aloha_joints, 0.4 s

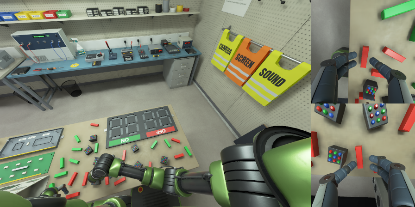R joints -68 13 92 22 -71 145, 235 277 839, 0 -1 -100, 21 -98 0, 30, tips 0 -24 145, 12 22 147, -12 22 147. L joints 84 -17 124 39 -96 109, 177 493 840, 0 0 -100, 100 9 0, 29, tips 0 24 146, 12 -23 146, -12 -23 146. Torso joints 629. Base. Camera 107 -13 1631, 64 -12 -76, -19 -98 0
[1.472, -0.293, 2.158, 0.688, -1.678, 1.899, 0.23, 0.000, 0.024, 0.146, 0.012, -0.023, 0.146, -0.012, -0.023, 0.146, -1.195, 0.224, 1.601, 0.387, -1.244, 2.536, 0.24, 0.000, -0.024, 0.145, 0.012, 0.022, 0.147, -0.012, 0.022, 0.147, 0.629, 0.000, 0.000, 0.000]

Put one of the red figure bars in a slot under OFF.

[1.472, -0.293, 2.162, 0.688, -1.682, 1.903, 0.23, 0.000, 0.024, 0.146, 0.012, -0.022, 0.146, -0.012, -0.022, 0.146, -1.189, 0.206, 1.631, 0.379, -1.253, 2.553, 0.24, 0.000, -0.025, 0.145, 0.012, 0.023, 0.147, -0.012, 0.023, 0.147, 0.624, 0.000, 0.000, 0.000]
